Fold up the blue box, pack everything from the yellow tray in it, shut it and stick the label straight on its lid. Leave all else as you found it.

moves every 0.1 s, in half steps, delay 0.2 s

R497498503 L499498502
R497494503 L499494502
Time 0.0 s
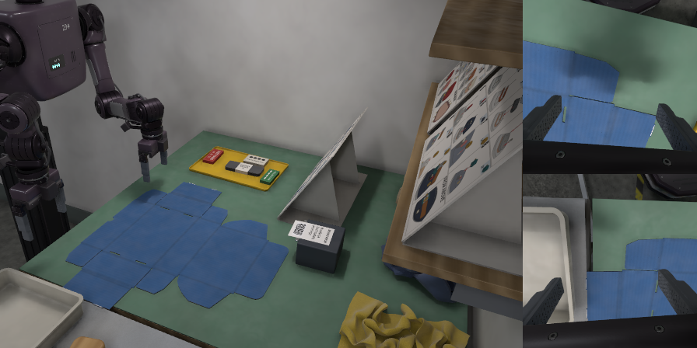C530 R372666467500600500528500596110e301578471 L418683564500600500528500596110e364652633

R497484501e504480499 L499486504e501486496
R497470501e504466499 L497472503e501470498
R497458503e503456499 L497460501e503458497
R496450505e502454501 L499450504e504456495
R497448503e502454501 L499448504e504456495
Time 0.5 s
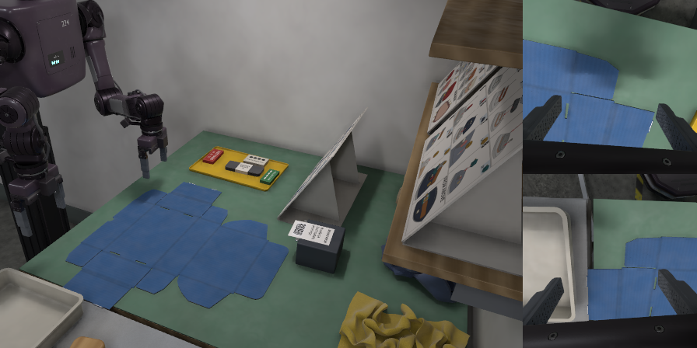C530 R372660467500600500528500596110e301573471 L418677564500600500528500596110e364647633

R495450503e502454501 L499452502e504456495
R495456503e503452499 L499458502e503458497
R497458501e504452499 L499460502e503458497
R497458501e504452499 L497460501e503458497
R497458503e504452499 L497458501e501458496
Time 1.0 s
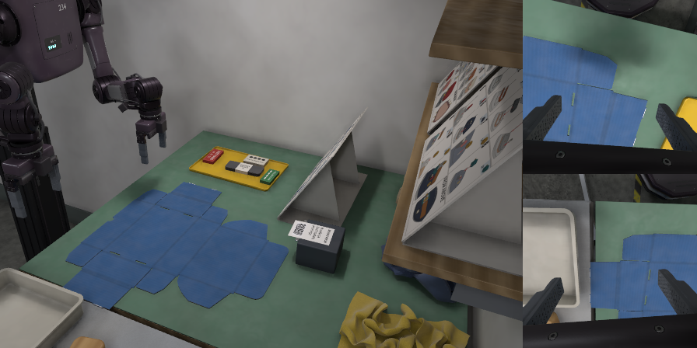C530 R372647467500600500528500596110e301562471 L418665564500600500528500596110e365635633

R497458503e504452499 L499460504e501458498
R497458503e504452499 L499460504e501458498
R497456503e504452499 L499458504e503458497
R497458503e504452499 L499460502e503458497
R497462503e504452499 L499462502e501458496
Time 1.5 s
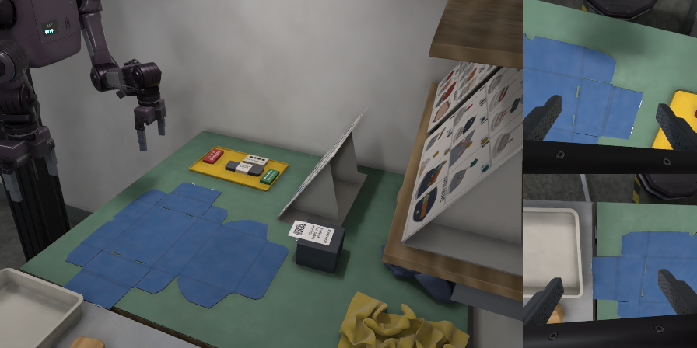C530 R372635467500600500528500596110e301550471 L418652564500600500528500596110e365624633

R497468503e506450500 L497468503e501458498
R497480503e506460500 L497480503e500470500
Re504480499
hold
hold
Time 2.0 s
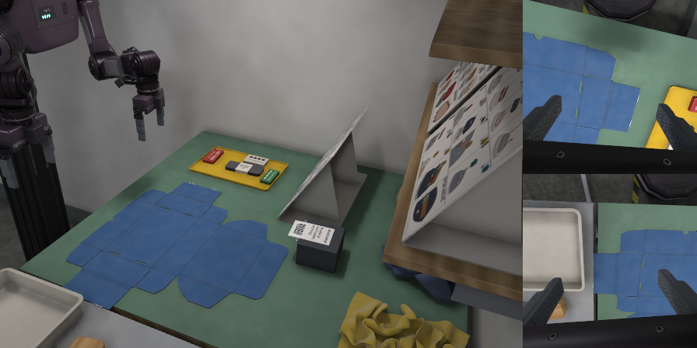C530 R372630467500600500528500596110e302541471 L418647564500600500528500596110e364616634

hold
hold
B501498499
B506492497
B514482493
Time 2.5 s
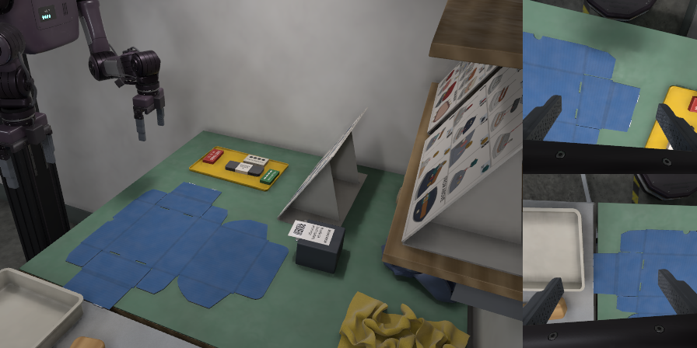C530 R372629467500600500528500596110e301541471 L418647564500600500528500596110e364616633

B522471489
R501504490 B528462485
B532456483
B534453481
B534452481
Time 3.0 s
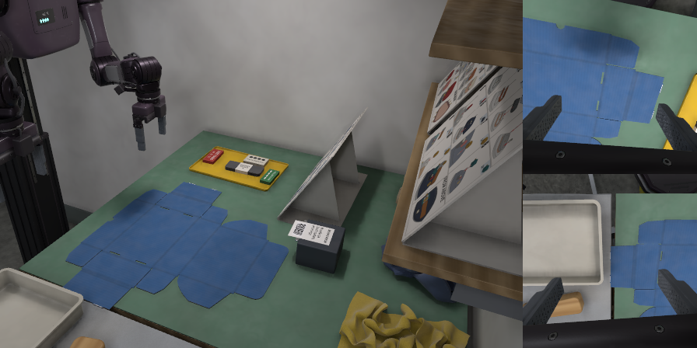C530 R373629445500600500532500595110e303540452 L424647540500600500532500595110e373616611

B532456482
R494492511 B528461485
B522469488
B516478492
B508489495
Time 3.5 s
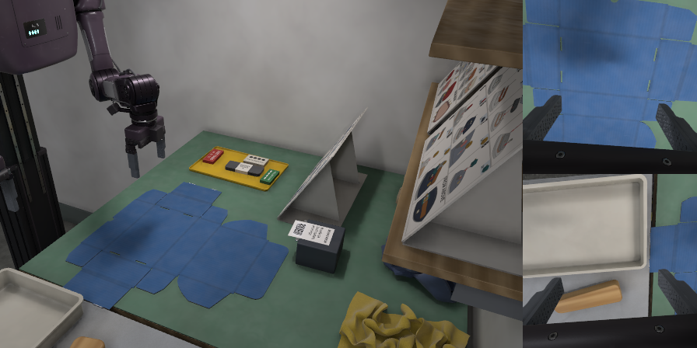C530 R372630414500600500538500592110e302542426 L428647505500600501538500592110e382616581

hold
hold
hold
hold
hold
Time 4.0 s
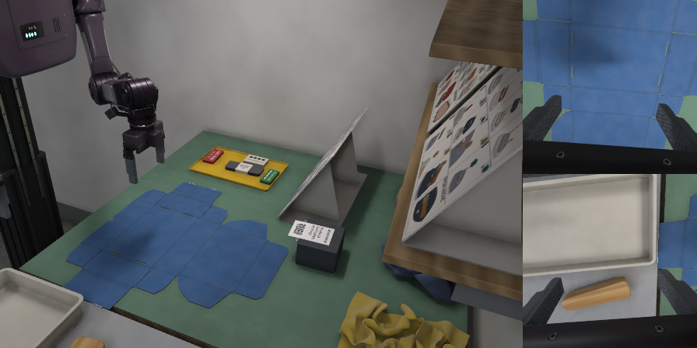C530 R371629412500600500539500592110e301542423 L428647503500600500539500592110e383616578

hold
hold
hold
hold
hold
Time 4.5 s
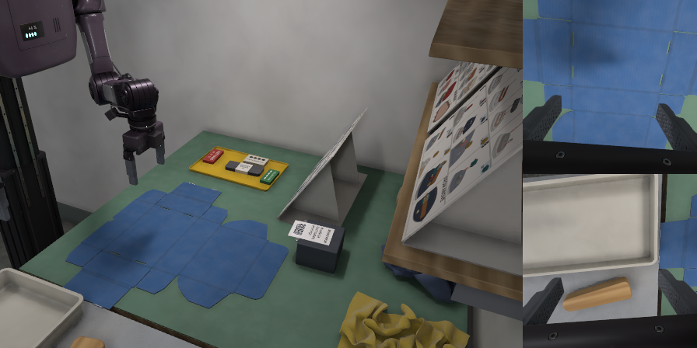C530 R372630411500600500539500592110e302542423 L428647502500600500539500592110e383616577

R497498501
R499504497499500497500
R502508494499498496500
R505514491498498493500
R508518488495498490500
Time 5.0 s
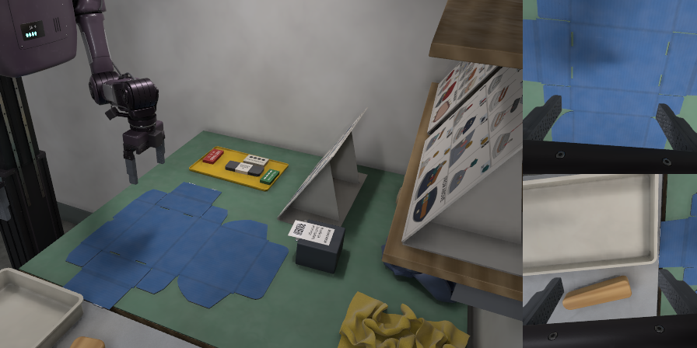C530 R372631410502600500538499592110e301543423 L428647502500600500539500592110e383616577

R511526485494496485500
R513532481494496485500
R516538478492498485500e484544510
R518544478490498484500e482566515
R519552481489496484500e483572520
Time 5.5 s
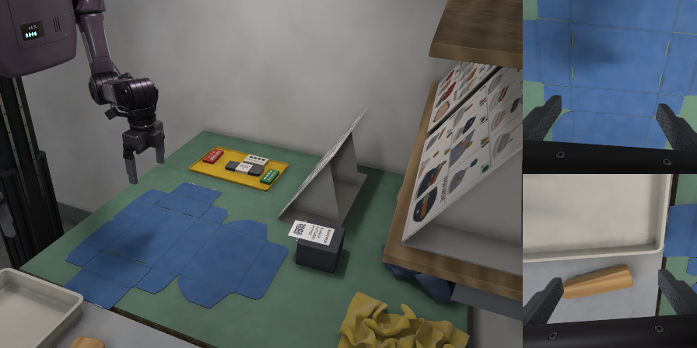C530 R377640404516599494536500593110e297553425 L428647502500600500539500592110e383616577

R516558482488498485500e485574525
R519564487487500487500e492582529
R523570495487500489500e499586535
R528572503486500491500e505590542
R539568511486500491500e513592549
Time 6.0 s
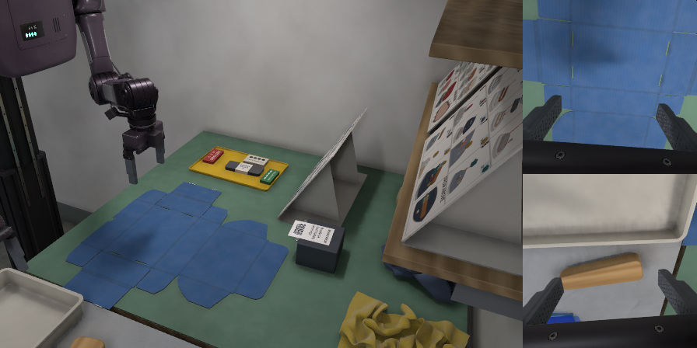C530 R383659399527595484534506594110e294575432 L428647502500600500539500592110e383616577

R551560519489500488500e520590553
R559552524489502488500e527586558
R564544530489504488500e534580562
R569536533491504489500e539574566
R568532537495504490500e545568568
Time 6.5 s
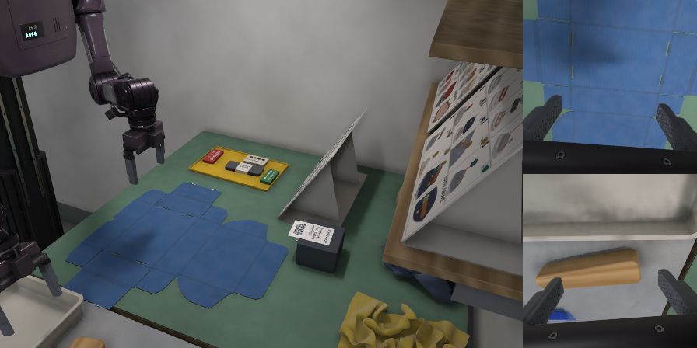C530 R398674405536590475537511592110e300598447 L428647502500600500539500592110e383616577

R564530542496506492500e551562570
R560526549499506496500e553552570
R554526558503506499500e555544569
R551524563504504501500e556536567
R547520568505502504500e553528562
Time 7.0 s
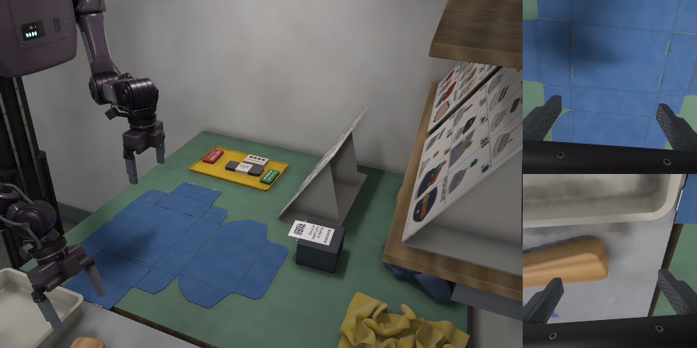C530 R414682416538588473541510590110e313614467 L428647502500600500539500592110e383616577

R542516571507502504500e551520557
R536514569509500505500e548514552
R532510568511498506500e546510547
R528506562509498503500e539506540
R524504554508498503500e533504534
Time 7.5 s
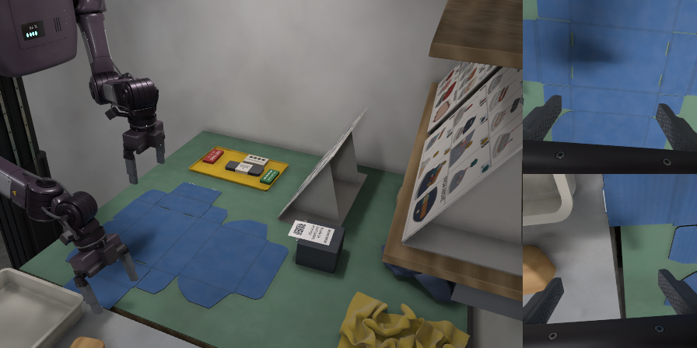C530 R425687434533592480541505591110e325620482 L428647502500600500539500592110e383616577

R520502547508498503500e529502527
R513500536506498502500e523500518
R507500523e515500511
R503500511502500501500
hold
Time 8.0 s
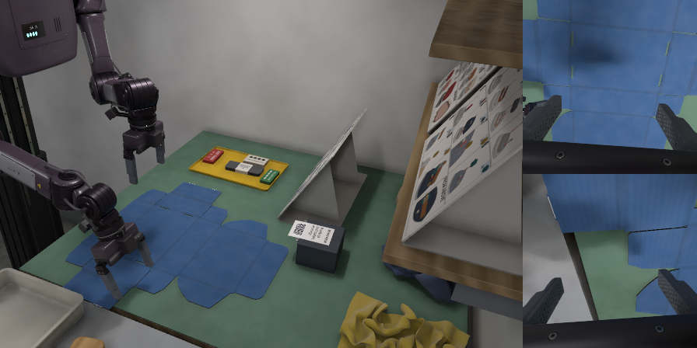C530 R430689445532594486540500592110e331620490 L428647502500600500539500592110e383616577

R499498502
hold
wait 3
R497496503
R497494503
hold
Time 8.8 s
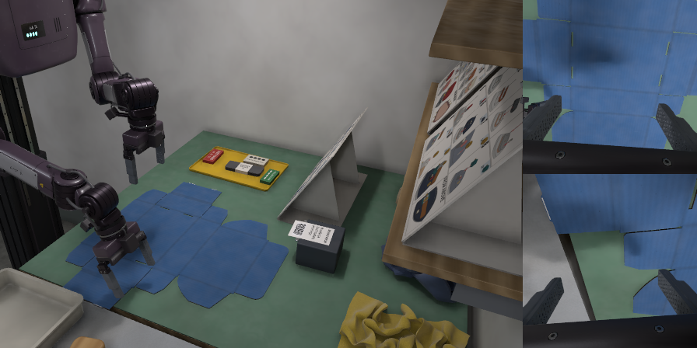C530 R430689446532594487540500592110e331620490 L428647502500600500539500592110e383616577

hold
hold
L523522527495500490460
L548544552492500480460
L557554563490500478460
L557552563489500477500
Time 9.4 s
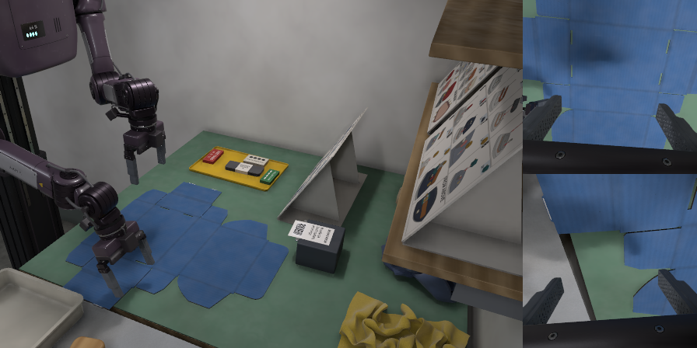C530 R430688445532594487540499592110e331620490 L432650505505600498539500592110e383618584

L554552560489502475460
L554552558489502475460
L554550558492500480460
L554550558492500485460
L554552558495500490460
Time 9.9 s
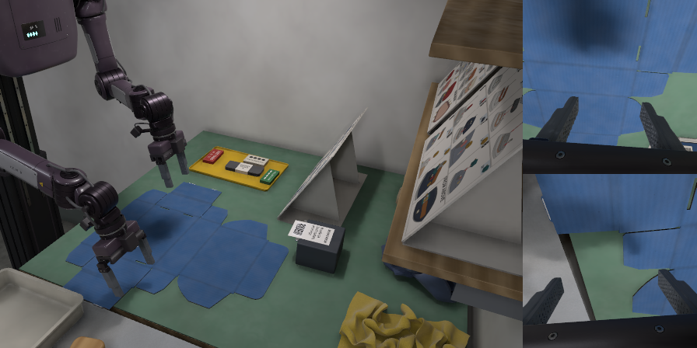C530 R430688446532594487540500592110e331620490 L449667523527595488540500592050e379620602

L553552557499500496465
L553550557
L553550557
L553550556
L550546552
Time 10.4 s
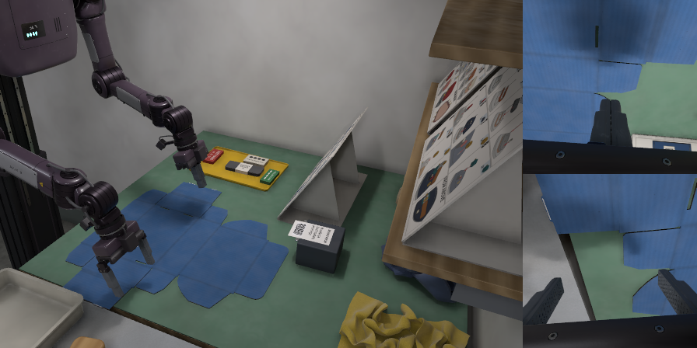C530 R430688446532594487540500592110e331620490 L465681539531594486540500592000e377620603

L539536542
L526524530
L511510516
hold
L497498501
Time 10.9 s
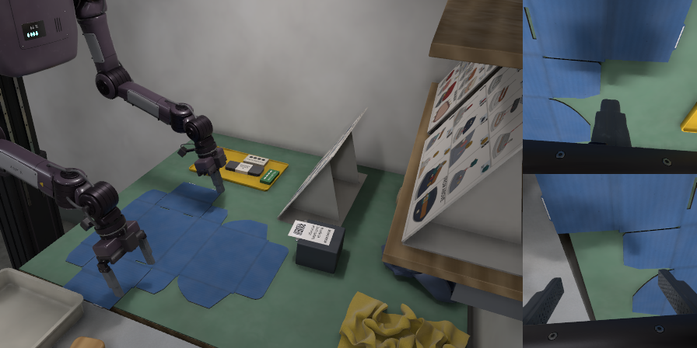C530 R430688446532594487540500592110e331620490 L475690549531594486540500592000e381619602

hold
hold
hold
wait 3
R497504501500500500460 L496530501
R499512502500500500460 L496560501
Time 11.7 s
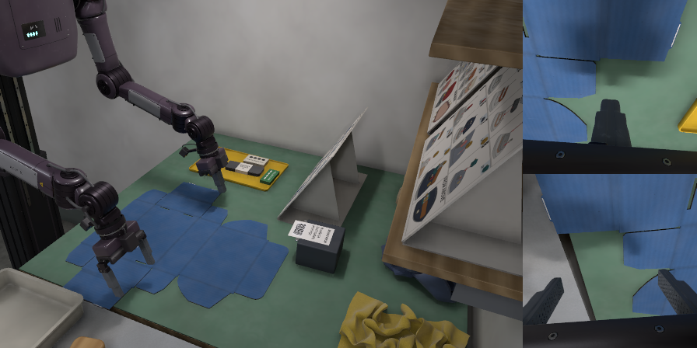C530 R430688446532594487540500592110e331620490 L475690549532594486540500592000e381619602

R500514500500500500460 L497552501500498500500
R500512500 L498526499
R500512500500500500460 L496516501
R497510501500500500460 L497510501
R497510501498500499460 L497504501
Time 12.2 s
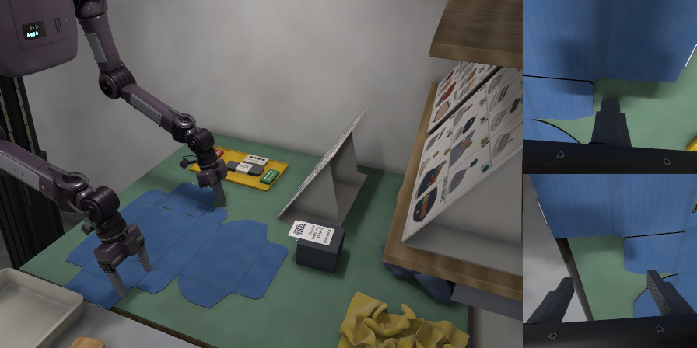C530 R430692446531594487540500592071e332620490 L474702549531594487539500592000e383619600

R499512502498500499460
R500512500500500500460
R498514499 L500500500
R497520501500498500500
R499522502500498500460
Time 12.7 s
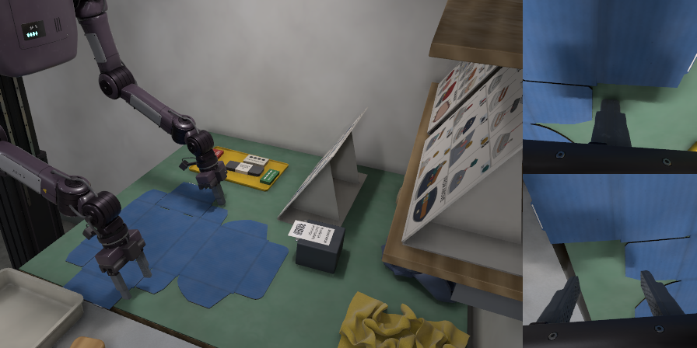C530 R430696446531594486540500592056e333620489 L474702549531594487539500592000e384619600

R497522501500498500460
R500518500500500500466
R498514499
R497512501
hold
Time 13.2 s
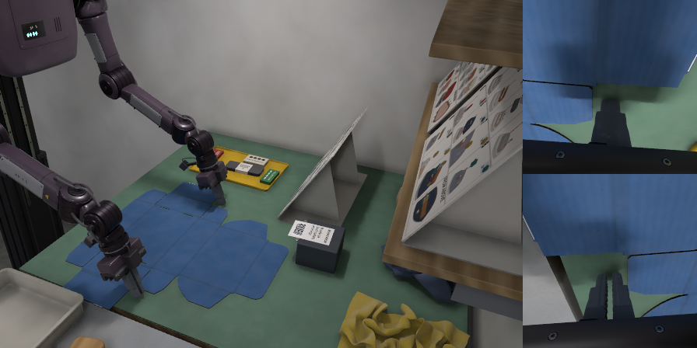C530 R430702446531594487539500592000e335619488 L474702549531594487539500592000e384619600

hold
R497504501 L499502502
R497508501 L500504500
hold
hold
R501504509 L496500494
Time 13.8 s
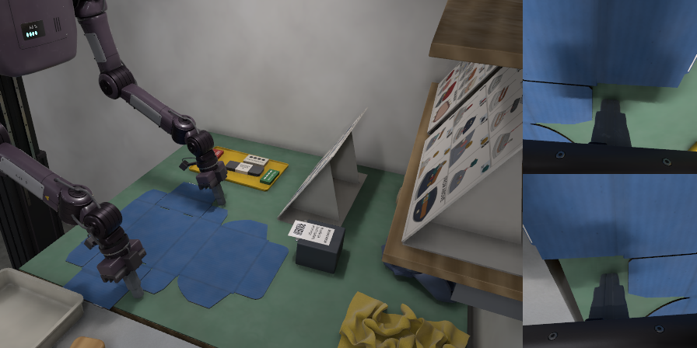C530 R430702446532594486539500592000e335619488 L474702549532594486539500592000e384619600

R503500516 L492496487
R508500521500498500500 L490496480
R508498521 L492496485
R505492516 L494490492
R502482513503500499500 L494480494497500501500
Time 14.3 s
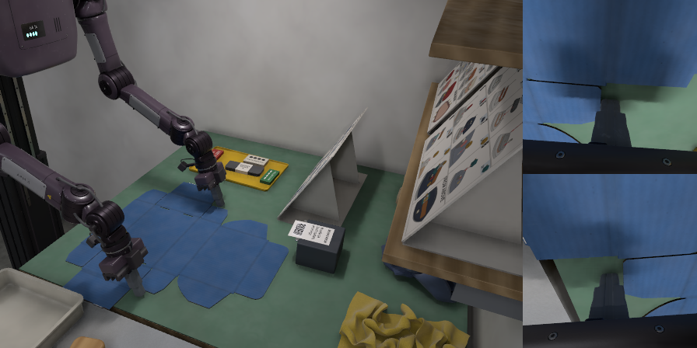C530 R431702448531594486539501592000e335620488 L473702546532594487539500592000e384619599

R504460518505500497500 L490460486495502503500
R508442526506500496500 L487442477493502502500
R514438540506498496500 L481438462493502502500
R514448540507498498500 L481448462493502502500
R497486495504498499500 L500486506497500501500
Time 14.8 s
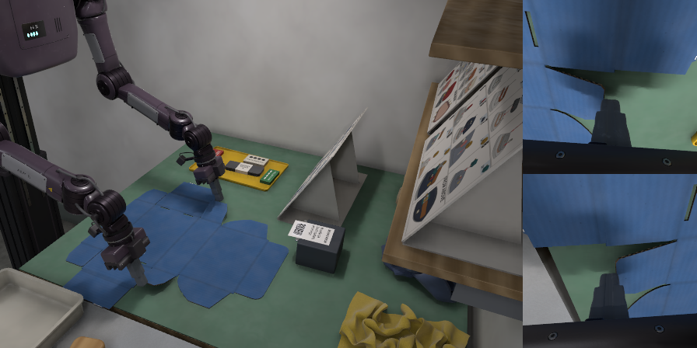C530 R433693452532594488540499592000e333620492 L472692543531594485539502592000e380620599

R478524446497500501500 L523528556502500501500
R476556446495500503500 L524560554504500499500
R487572475496500501500 L508572526505500497500
R497552503 L494550498
R506512519 L489512482
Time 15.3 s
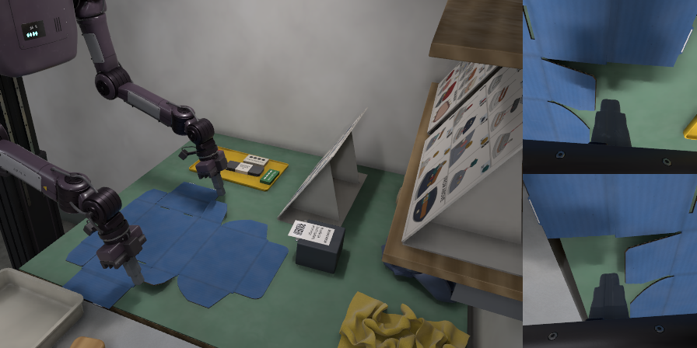C530 R431697446531594488539499592000e334620489 L474697549530594485539502592000e383619600

R511470531501500498500 L486470472498500499500
R510444535504500499500 L483444469496500501500
R516438547507500498500 L477438456493500502500
R524448561508500496500 L473448442492500504500
R527466570507498498500 L470464433492500504500
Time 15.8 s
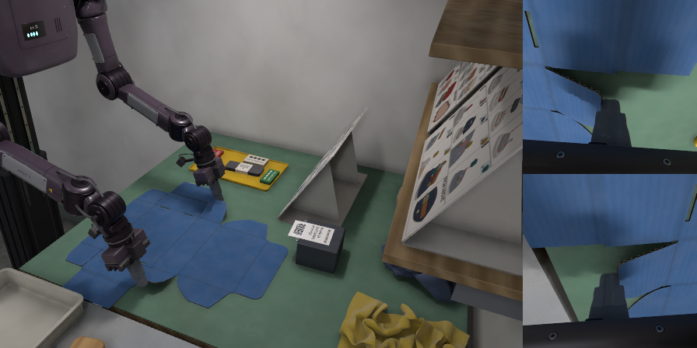C530 R434692454533594489540497592000e333620492 L471692541531594484539503592000e380620599

R530486573507498498500 L469482429492500504500
R530502569507500498500 L470502433494500504500
R527518566507500498500 L471516436493502502500
R521532558508500496500 L476532446493500502500
R516542547506500496500 L477542454493500502500
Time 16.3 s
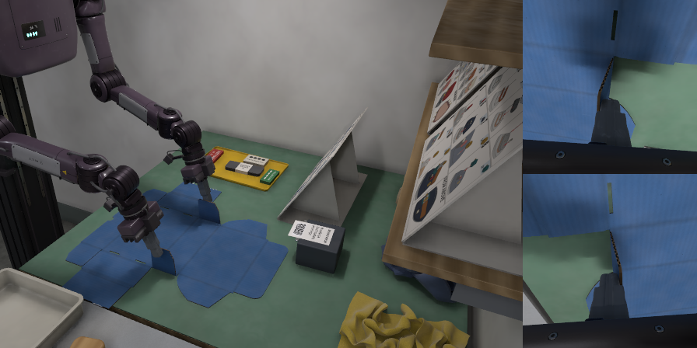C530 R441688470534594494539491592000e336620497 L464688524528594478539510592000e379620592

R510544533 L483544469
R506540519503498499500 L489540482497500501500
R501524509 L494524494
R497500501 L497500501
R493462489497500501500 L504462512503500499500
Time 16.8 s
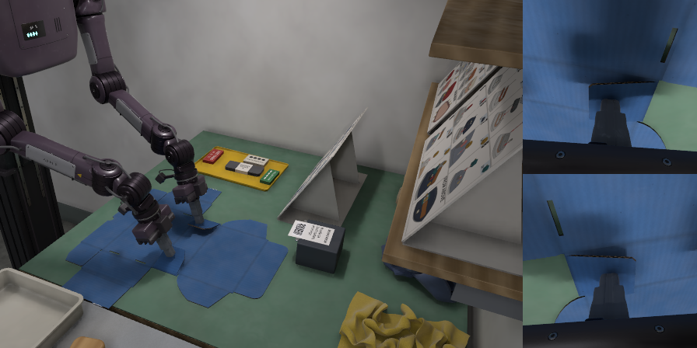C530 R445700480536593498538487591000e341619499 L460699515526593474539514591000e381619586

R487430477495500503500 L508430526505500497500
R482410465495500503500 L513412538505500497500
R474410458495500503500 L511410548505500497500
R443436462496500505500 L488436568506500502500
R413468471497500508500 L461470586507500504500
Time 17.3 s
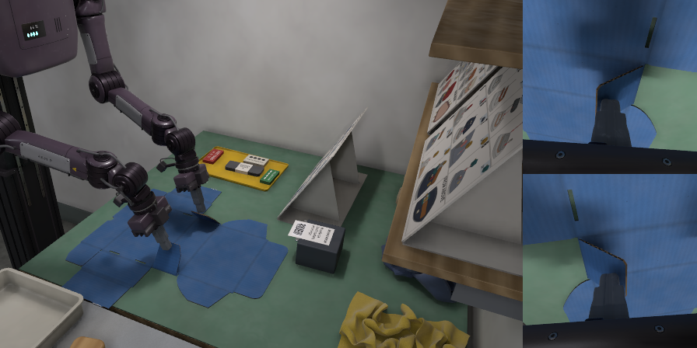C530 R441682473535594495538491592000e334620498 L462681523528593478539510591000e377620593

R395490480499500508500 L441490590507500504500
R390502489499500508500 L433502587507500504500
R392512496499500508500 L429514582506500506500
R396522497499500508500 L430524578506500506500
R397526499499500508500 L429528575507500504500
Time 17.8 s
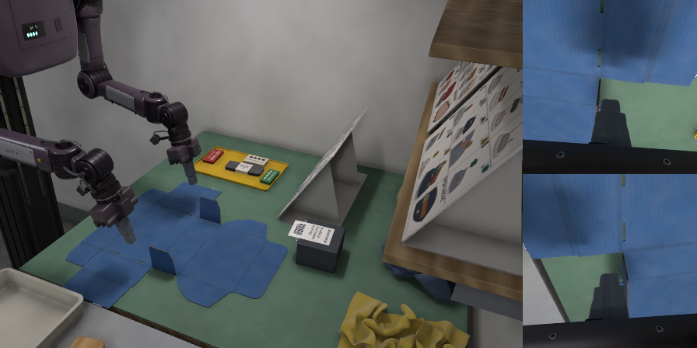C530 R417678468529596494539494592000e313619502 L449678544524595483539507592000e359620606

R396526501499500508500 L427528573507500504500
R396528503499500508500 L425528574506500506500e443472551
R399534505499500508500 L428532571506502506500e451470547
R417554502499500508500 L443552559507500504500e469478536
R443570500499500508500 L460572539507500504500e493490521
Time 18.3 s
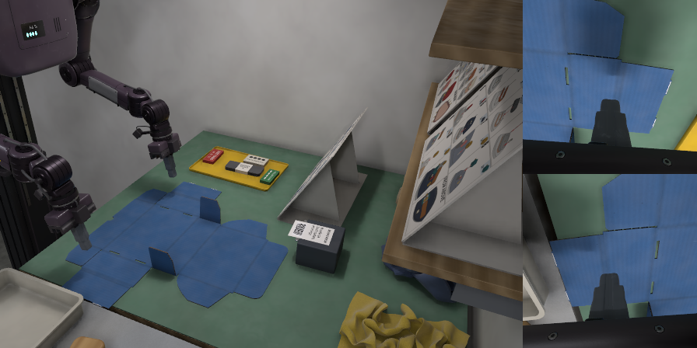C530 R388686468521597494539497592000e295613511 L429686564519597488539503592000e343613620

R471568499498500506500 L479570520505500504500e511502510
R490552499499500504500 L494550504503500503500
R498528499 L500526500
hold
L497500501
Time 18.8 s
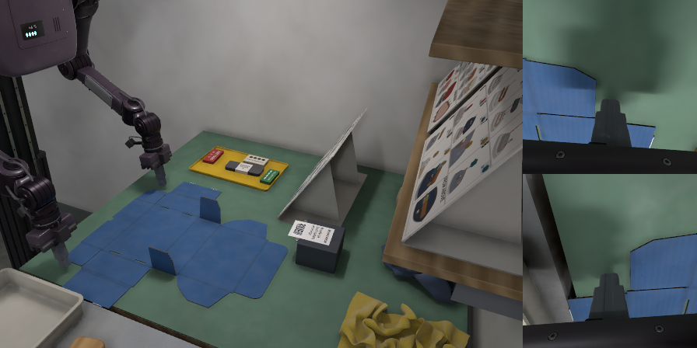C530 R378702468516598493539500592000e294613509 L422701571516598493539500592000e344613622

hold
hold
hold
R500500500
R500502500
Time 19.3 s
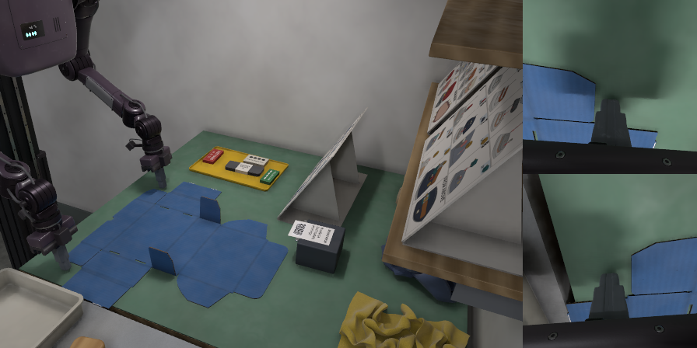C530 R378702468516598493539500592000e294613509 L421702571516598493539500592000e344613622

hold
hold
R498498499
hold
R500500506 L496500499
R501502517 L494504494
